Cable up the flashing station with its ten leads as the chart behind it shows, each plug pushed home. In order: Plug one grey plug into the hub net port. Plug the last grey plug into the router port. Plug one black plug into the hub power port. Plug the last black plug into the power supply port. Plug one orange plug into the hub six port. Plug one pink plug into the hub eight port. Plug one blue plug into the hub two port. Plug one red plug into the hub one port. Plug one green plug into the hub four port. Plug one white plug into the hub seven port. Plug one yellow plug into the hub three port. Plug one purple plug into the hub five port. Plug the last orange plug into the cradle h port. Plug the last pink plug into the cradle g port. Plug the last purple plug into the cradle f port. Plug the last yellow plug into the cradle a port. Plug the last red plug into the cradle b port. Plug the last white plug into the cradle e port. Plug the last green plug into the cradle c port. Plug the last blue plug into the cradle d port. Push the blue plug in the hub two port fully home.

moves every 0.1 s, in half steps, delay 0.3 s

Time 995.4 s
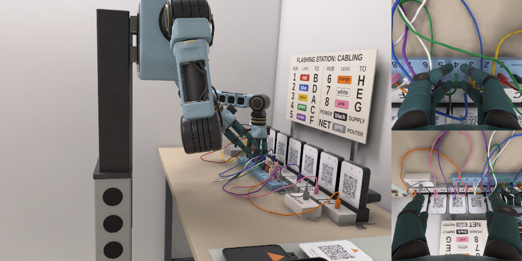C510 R541557521569571515479500598112t519434631i519566631m481566631r481434631e504535439 L563584575500600500480500598011t519514631i519486631m481487631r481513631e494521607

Lt500494500i500505500m500505500r500495500
Lt500494500i500506500m500505500r500495500
Lt500494500i500506500m500505500r500495500
Lt500494500i500506500m500505500r500495500
Lt500494499i500507499m500506499r500494499
Lm500507499r500493499
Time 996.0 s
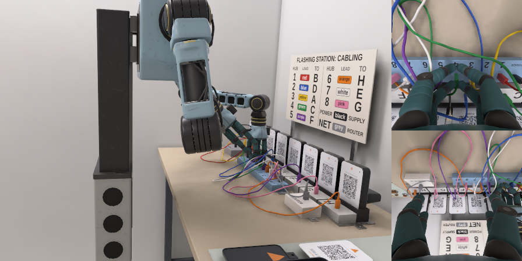C510 R541557521569571515479500598112t519434631i519566631m481566631r481434631e504535439 L563584575500600500480500598000t519507631i519492631m481491631r481509631e494521607

Li500508498m500502499r500492499
Lt500489495i500515493m500513494r500487494
Lt500480488i500530482m500527483r500473483
Lt500471480i500541468m500539470r500462470
Lt500470478i500543463m500541466r500460466
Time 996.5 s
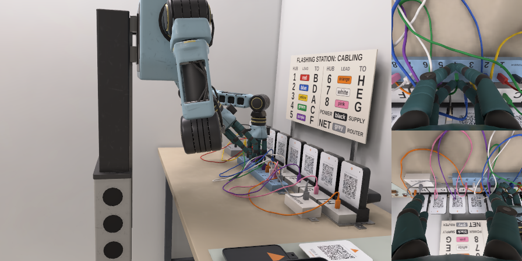C510 R541557521569571515479500598112t519434631i519566631m481566631r481434631e504535439 L563584575500600500480500598000t519505633i519492633m481493633r481508633e494521608

hold
hold
Lr500462468
hold
hold
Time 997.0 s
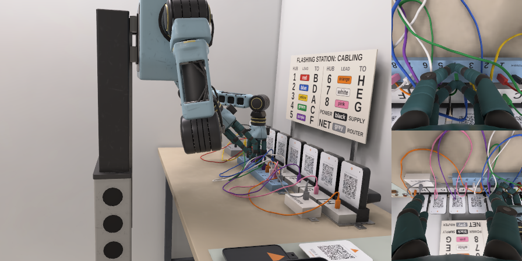C510 R541557521569571515479500598112t519434631i519566631m481566631r481434631e504535439 L563584575500600500480500598000t519502631i519493633m481495631r481504631e494521608

hold
hold
hold
hold
hold
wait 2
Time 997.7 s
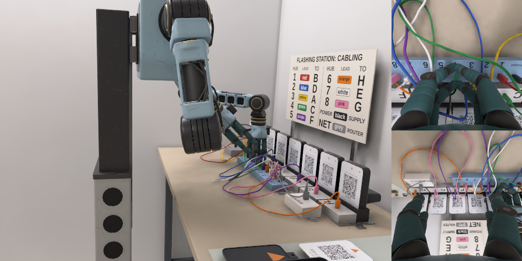C510 R541557521569571515479500598112t519434631i519566631m481566631r481434631e504535439 L563584574500600500480500598000t519502631i519493633m481495631r481504631e494521607

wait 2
L499504499
hold
L499506499
L500508500
L499510501
L499510501499498501500
L497510500
L497512500m500539468
L499516501
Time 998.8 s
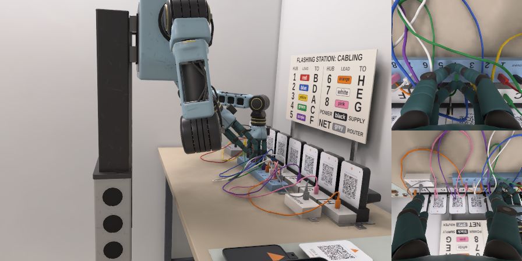C510 R541557521569571515479500598112t519434631i519566631m481566631r481434631e504535439 L563584574501600500480500598000t519502631i519493633m481495631r481504631e494521607

L499518501
L499520501
hold
L499522501r500462468
hold
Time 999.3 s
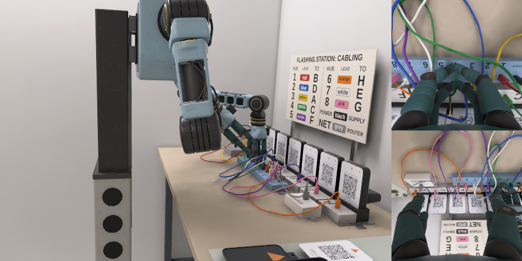C510 R540556521569571515479500598112t519434631i519566631m481566631r481434631e504535439 L563585574501600500479501598000t519502631i519493633m481495631r481504631e494521607

L504502501500500500500
L503502503500500503500
hold
hold
hold
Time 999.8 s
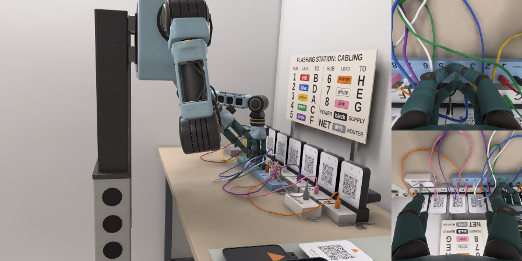C510 R540557521569571515479500598112t519434631i519566631m481566631r481434631e504535439 L562585574502600500479500598000t519502631i519493633m481495631r481504631e494521607

hold
hold
hold
hold
hold
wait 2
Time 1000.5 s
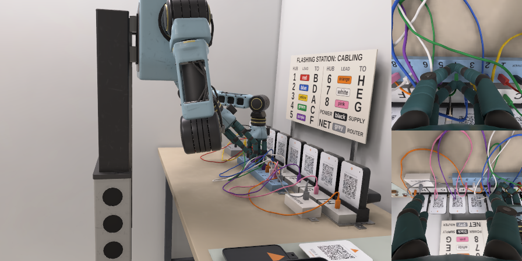C510 R541557521569571515479500598112t519434631i519566631m481566631r481434631e504535439 L563584574501600500479500598000t519502631i519493633m481495631r481504631e494521607

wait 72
L496504502500500503500
hold
L494506500
L494506500
L494508500
L494510500
L494512500
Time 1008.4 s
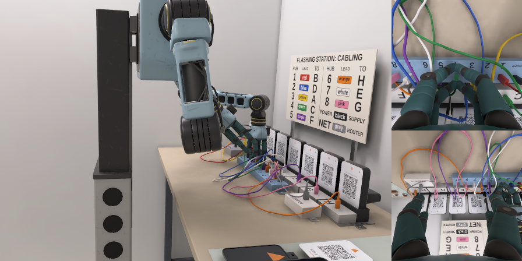C510 R541557521569571515479500598112t519434631i519566631m481566631r481434631e504535439 L563584574500600500479500598000t519502631i519493633m481495631r481504631e494521607

L494514500
hold
L496514502
hold
hold
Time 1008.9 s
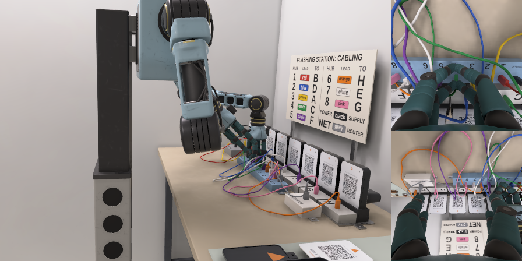C510 R540556521569571515479500598112t519434631i519566631m481566631r481434631e504535439 L562585574501600500479500598000t519502631i519493633m481495631r481504631e494521607

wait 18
L497508500t500473481i500542465m500538470r500464470
L496502502t500485489i500528480m500525483r500477483
Lt500503497i500505494m500503496r500498496
Lt500512500i500493498m500491500r500510500
L497500500i500492500m500489501r500510501
Li500493500m500489501r500510501
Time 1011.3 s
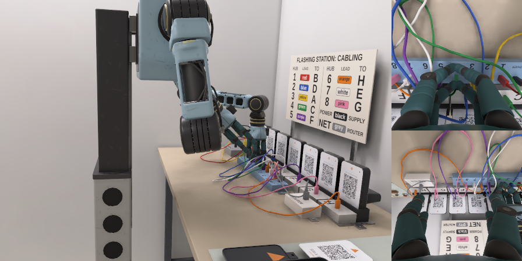C510 R541557521569571515479500598112t519434631i519566631m481566631r481434631e504535439 L562585574501600500479500598000t519502631i519493633m481495631r481505631e494521608

L499496499i500496500m500490501r500508501
L499490499i500498500m500497501r500506501
L499480499m500501500
L499468499
L499452499m500502500r500501500
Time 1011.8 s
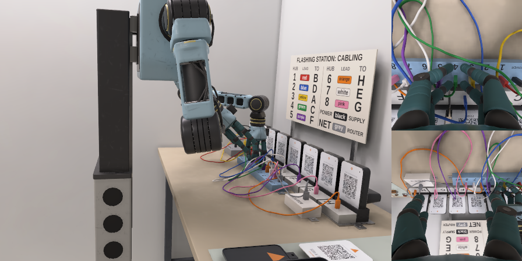C510 R541557521569571515479500598112t519434631i519566631m481566631r481434631e504535439 L562585575500600500479500598011t519514631i519487631m481484631r481515631e494521608

L499440501r500498500
L498438514r500497500
L494446530r500496500
L489462556
L485478574500502503500
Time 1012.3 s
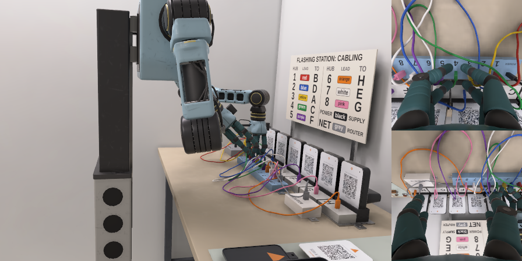C510 R541557521569571515479500598112t519434631i519566631m481566631r481434631e504535439 L562578575500600500479500598012t519514631i519486631m481485631r481518631e494520609

L484490578
L485498571
L489502550
L491502530
L495502514
